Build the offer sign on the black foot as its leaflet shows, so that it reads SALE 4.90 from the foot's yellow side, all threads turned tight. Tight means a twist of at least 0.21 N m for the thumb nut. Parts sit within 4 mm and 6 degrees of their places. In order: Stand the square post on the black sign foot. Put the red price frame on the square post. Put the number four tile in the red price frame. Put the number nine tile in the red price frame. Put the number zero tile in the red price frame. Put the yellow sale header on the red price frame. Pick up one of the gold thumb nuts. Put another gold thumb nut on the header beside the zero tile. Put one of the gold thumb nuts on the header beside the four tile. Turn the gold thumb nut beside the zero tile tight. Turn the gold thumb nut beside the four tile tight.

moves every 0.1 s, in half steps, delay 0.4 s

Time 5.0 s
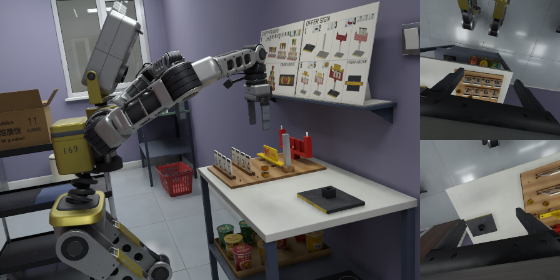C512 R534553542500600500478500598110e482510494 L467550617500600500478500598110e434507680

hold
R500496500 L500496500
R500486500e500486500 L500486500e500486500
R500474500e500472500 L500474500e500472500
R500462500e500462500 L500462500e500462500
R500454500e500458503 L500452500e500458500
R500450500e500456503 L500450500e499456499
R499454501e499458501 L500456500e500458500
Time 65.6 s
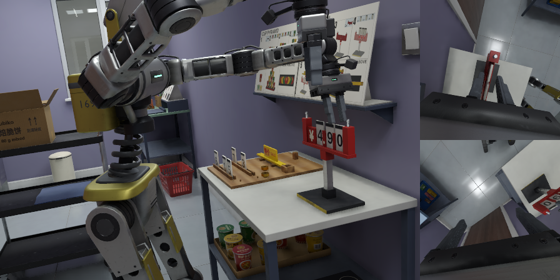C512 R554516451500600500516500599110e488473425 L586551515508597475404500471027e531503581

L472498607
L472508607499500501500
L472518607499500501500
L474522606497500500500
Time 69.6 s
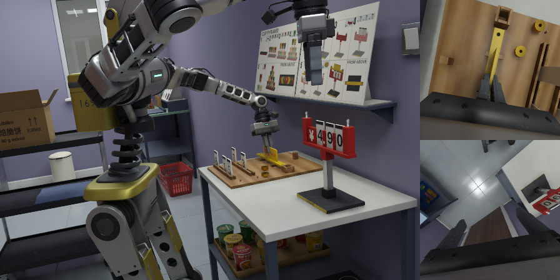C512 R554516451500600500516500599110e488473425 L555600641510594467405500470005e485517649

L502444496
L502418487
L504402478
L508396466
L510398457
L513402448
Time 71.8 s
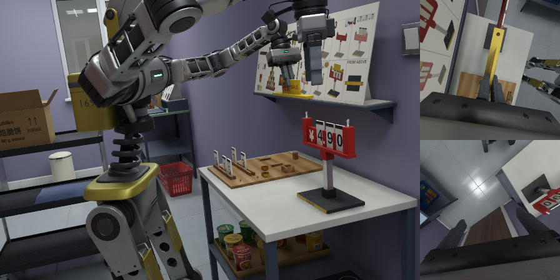C512 R554516451500600500516500599110e488473425 L569527581510594468405500470005e508503635

L526512394
L525526398
L523540405
L517544429
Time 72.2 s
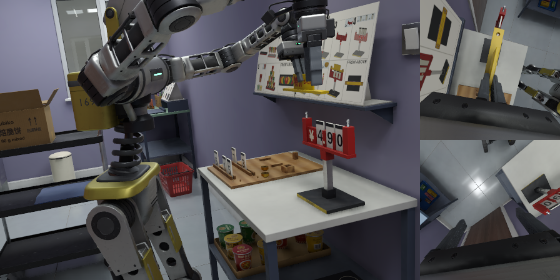C512 R554516451500600500516500599110e488472425 L575523558510594467404500471005e520500620

L511540455
L505524482
L502510496500500500500
L500500500
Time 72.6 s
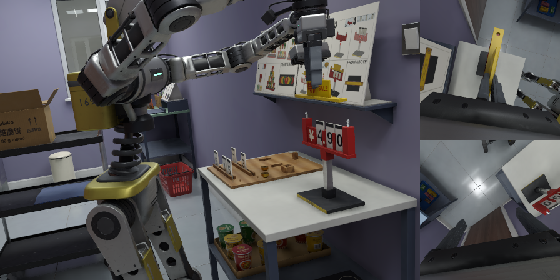C512 R554516451500600500516500599110e488472425 L580528535510594467404500471005e528500602

hold
hold
hold
L500508500
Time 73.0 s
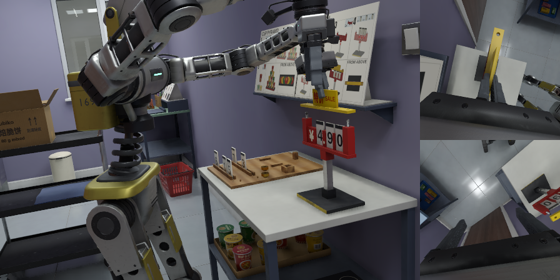C512 R554516451500600500516500599110e488472425 L582534529510594467404500471005e529503598

L500516500501500501500e499500501
L500518500
L501514501
L499514501
L499516501
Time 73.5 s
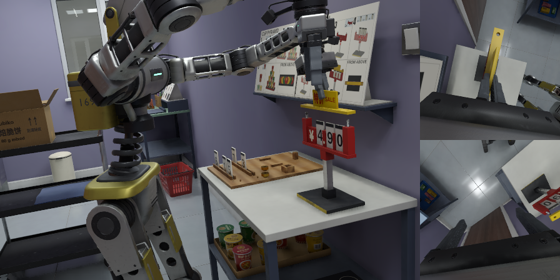C512 R554516451500600500516500599110e488472425 L582535529510594468404500471005e529503598

L500522500
L500526500499500499500
L500520503
L501512501
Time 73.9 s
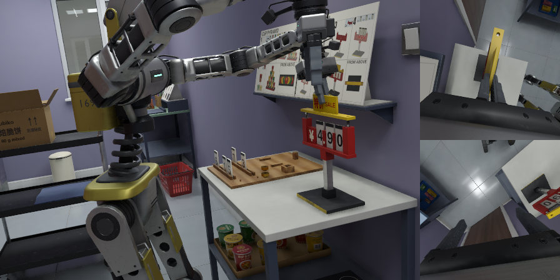C512 R554516451500600500516500599110e488473425 L582539529509594468404500471005e529504598

hold
hold
hold
L500500500500500500523
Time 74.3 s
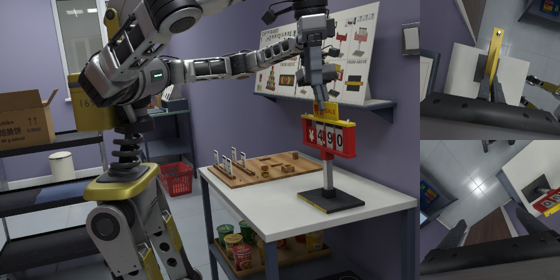C512 R554516451500600500516500599110e488473425 L582543530510594467404500471005e529507599

hold
hold
hold
L499498501
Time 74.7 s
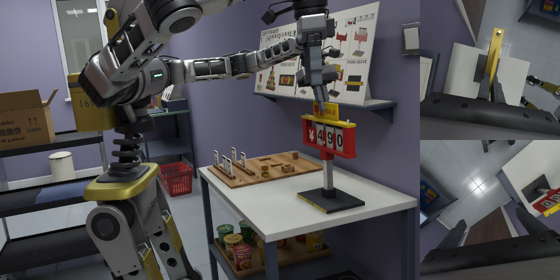C512 R554516451500600500516500599110e488473425 L582544529510594468404500471005e529507599

L497482505
L497464511
L493452525500502500500
L488450540501506499522
L482458564504512499500
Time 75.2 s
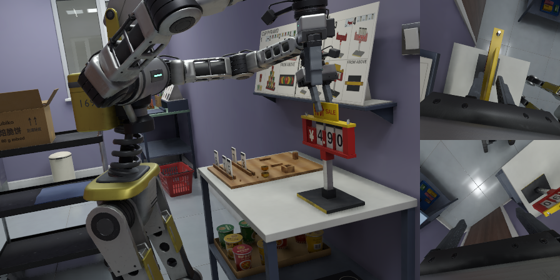C512 R554516451500600500516500599110e488473425 L582543529510594468404500471028e529507599

L474474582509518498500e475488562
L470496593510522496500e469496570
L466514597510524496500e463506576
L465530596510526496500
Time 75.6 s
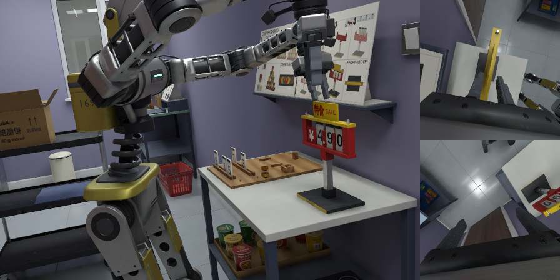C512 R554516451500600500516500599110e488473425 L580534535510594468404501473034e528503603

L466540591512526495500
L466552589513526497500
L467556583511526498500
L466564579510526499500
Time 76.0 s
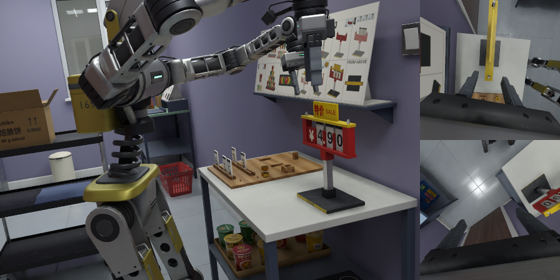C512 R554516451500600500516500599110e488473425 L575532552508596472401505486050e521503618

L467568575510526499500
L467572572510526499500
L469574570510526499500
L469576568510526499500
